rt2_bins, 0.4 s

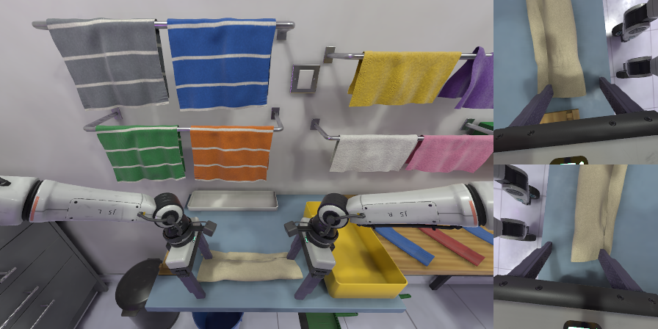R 448 -142 18, -2 21 -98, 100 0 -3, 100. L 451 124 18, -2 -21 -98, -100 1 2, 100. Base. Head 0 32. Camera 160 0 574, 85 0 -53, 0 -100 0

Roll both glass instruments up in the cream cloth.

0 138 128 127 128 124 127 75 136 127 127 128 123 128 76 128 128 128 128 128
